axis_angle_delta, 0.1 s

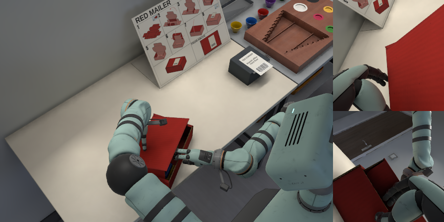R 433 -3 73, 66 20 -73, 59 45 66, 24, tips 13 21 104, 18 58 105, 3 57 105. L 578 32 79, -28 19 -94, -79 52 34, 78, tips 11 8 103, 18 -82 105, 3 -82 105. Base. Camera 55 438 1116, 42 -42 -80, -72 -70 -1

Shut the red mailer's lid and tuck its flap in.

right position: 0.2 0.1 0.0; rotation: -0.48 0.39 0.78 0.2; gripper: 2.7; thumb: 0.0 0.0 0.0; index: 0.0 0.0 0.0; middle: 0.0 0.8 0.1
left position: 0.0 -0.1 -0.8; rotation: -0.47 -0.75 0.47 1.4; gripper: 6.3; thumb: 1.1 -2.2 0.2; index: 0.0 0.0 0.0; middle: 0.0 0.0 0.0
base: 0.0 0.0 0.0
